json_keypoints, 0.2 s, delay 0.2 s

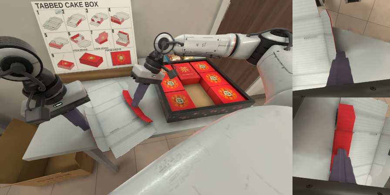R 415 -155 25, -2 50 -87, -4 87 50, 0. L 407 47 42, 0 -5 -100, -5 100 -5, 0. Base. Head -32 48. Camera 136 -42 396, 57 -35 -74, -53 -85 0
{"right": {"points": [417.5, -214.7, 129.1, 415.5, -163.4, 20.2, 414.7, -146.1, 30.2]}, "left": {"points": [406.3, 52.4, 161.6, 406.1, 56.8, 41.2, 407.0, 36.8, 42.2]}, "base": [0.0, 0.0, 0.000], "head": [-0.553, 0.839]}

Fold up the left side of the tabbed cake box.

{"right": {"points": [417.3, -212.4, 127.1, 414.7, -161.2, 18.1, 413.9, -143.9, 28.1]}, "left": {"points": [405.9, 62.3, 156.3, 407.0, 33.4, 39.4, 407.9, 14.4, 45.8]}, "head": [-0.551, 0.838]}
